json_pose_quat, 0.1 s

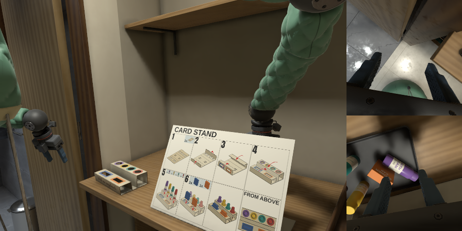R 796 -411 109, -2 -2 -100, -7 -100 2, 44. L 425 360 109, 35 14 -93, 38 -92 0, 71. Base. Camera -34 -711 464, 75 63 -18, 63 -77 -6
{"right": {"position": [0.796, -0.411, 0.109], "rotation": [0.008, 0.999, -0.036, -0.009], "gripper": 0.044}, "left": {"position": [0.425, 0.360, 0.109], "rotation": [0.037, -0.962, -0.193, -0.189], "gripper": 0.071}, "base": [0.000, 0.000, 0.000]}

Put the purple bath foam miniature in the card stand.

{"right": {"position": [0.788, -0.411, 0.101], "rotation": [0.009, 0.993, 0.105, -0.049]}, "left": {"position": [0.424, 0.360, 0.109]}}
